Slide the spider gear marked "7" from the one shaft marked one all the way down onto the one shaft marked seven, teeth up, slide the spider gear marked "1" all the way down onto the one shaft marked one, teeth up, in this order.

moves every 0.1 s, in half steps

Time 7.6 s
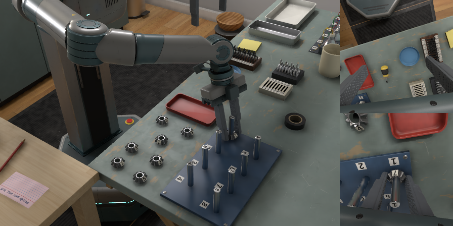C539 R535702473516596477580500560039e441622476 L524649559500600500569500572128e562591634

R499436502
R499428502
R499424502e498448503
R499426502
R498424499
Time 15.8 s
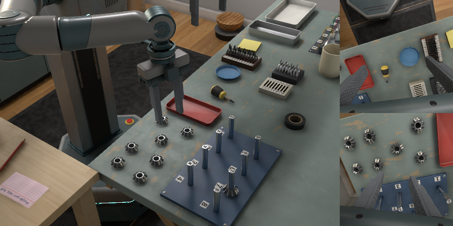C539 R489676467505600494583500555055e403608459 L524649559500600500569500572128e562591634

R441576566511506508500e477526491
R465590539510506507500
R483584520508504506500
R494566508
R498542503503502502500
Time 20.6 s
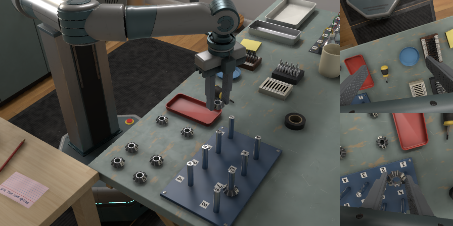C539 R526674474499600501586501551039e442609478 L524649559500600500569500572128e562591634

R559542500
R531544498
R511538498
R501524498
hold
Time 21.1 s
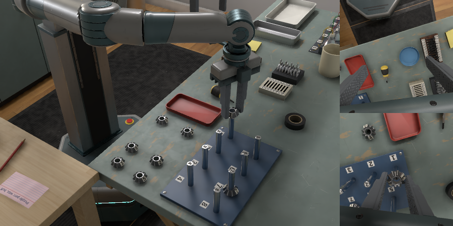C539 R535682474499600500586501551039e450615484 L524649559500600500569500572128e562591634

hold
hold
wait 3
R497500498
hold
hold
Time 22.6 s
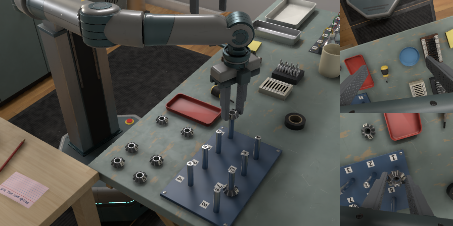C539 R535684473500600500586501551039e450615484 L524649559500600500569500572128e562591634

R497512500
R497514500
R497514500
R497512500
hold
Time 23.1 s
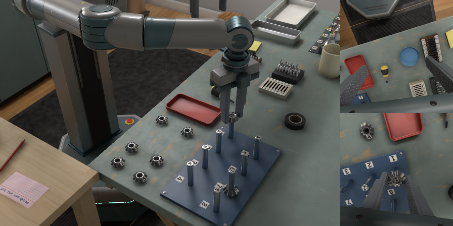C539 R535686474500600500586501551039e450617483 L524649559500600500569500572128e562591634

hold
hold
R497514500
R497528500
R498550499
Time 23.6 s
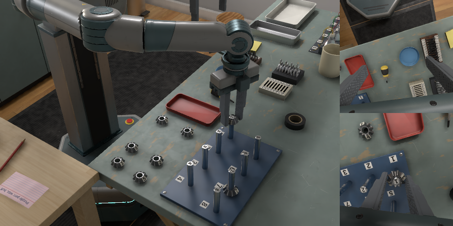C539 R535689474500600500586500551039e450618483 L524649559500600500569500572128e562591634

R498564499
R498570499
R497564500
R498548499
R498532499
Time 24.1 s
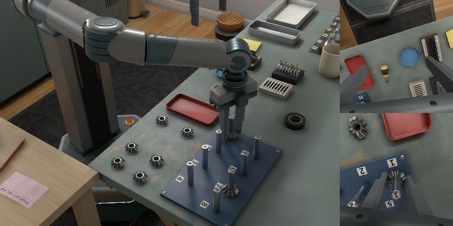C539 R535702474500600500586500551039e451626484 L524649559500600500569500572128e562591634

R497518500
hold
hold
hold
R498502499500500500516
hold
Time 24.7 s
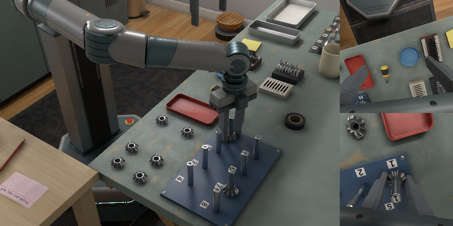C539 R535704473500600500586500551048e451627484 L524649559500600500569500572128e562591634

hold
R498500503
R498496503
R499486502
R499470502
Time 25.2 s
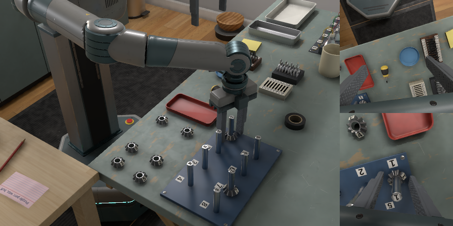C539 R535703473500600500586500551055e451627484 L524649559500600500569500572128e562591634

R499444502
R499420502
R497398500
R497390500
R497398500
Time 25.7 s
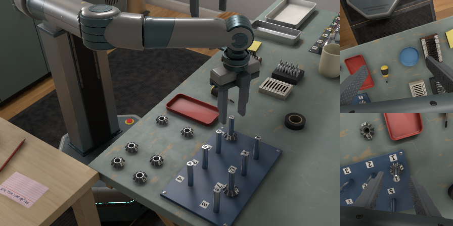C539 R535683473500600500586500551055e450617483 L524649559500600500569500572128e562591634

R497414500
R499436502
R498456503
R496478502
R497490500
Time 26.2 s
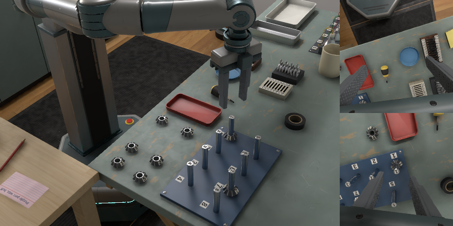C539 R535672473500600500586500551055e450609485 L524649559500600500569500572128e562591634

hold
hold
hold
hold
hold
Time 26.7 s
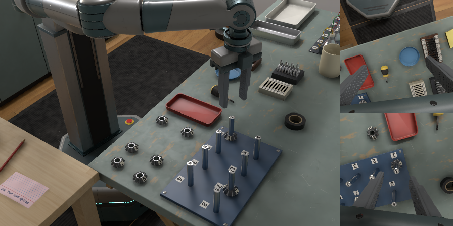C539 R535671473500600500586500551055e451609485 L524649559500600500569500572128e562591634

hold
hold
hold
hold
hold
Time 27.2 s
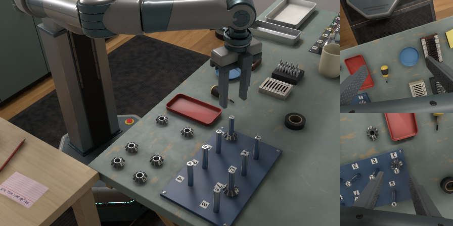C539 R535671473500600500586500551055e451609485 L524649559500600500569500572128e562591634

done
